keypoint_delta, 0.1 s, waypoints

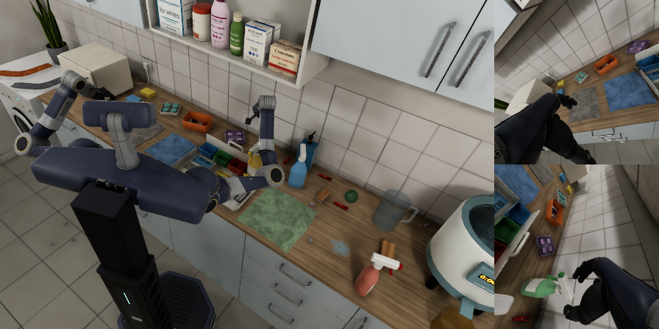R 143 888 1228, 43 86 28, -55 0 83, 51, tips 15 14 125, 23 79 126, 6 79 125, -10 40 66, -22 39 60. L -578 855 1183, 0 100 0, -26 0 -96, 96, tips 15 12 123, 24 -105 124, 6 -106 125, -10 -40 66, -21 -38 60. Base. Camera 1197, 5 70 72, 100 -7 0

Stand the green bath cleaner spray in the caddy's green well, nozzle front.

R504507535511492487518492502t500500500i500500500m500500500r500501500l500500500 L500499499501501500501501500t500500500i499500500m500500500r500500500l500500500 B500500501
